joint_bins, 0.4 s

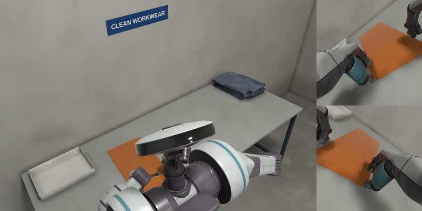R joints 7 59 -24 133 19 -69 55, 469 -287 877, 0 1 -100, 100 -4 0, 39, tips 22 29 153, 30 88 155, 6 88 155. L joints 45 26 -70 124 7 -95 70, 477 -64 880, -1 -1 -100, -100 8 1, 39, tips 21 -28 154, 30 -87 154, 6 -88 155. Torso joints 550. Base. Camera -426 368 2176, 68 -45 -58, -58 -81 -4

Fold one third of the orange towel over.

128 128 129 128 128 127 129 82 128 128 128 128 128 128 128 128 128 127 127 129 128 126 125 131 84 128 128 128 128 128 128 128 128 128 128 128 128 128
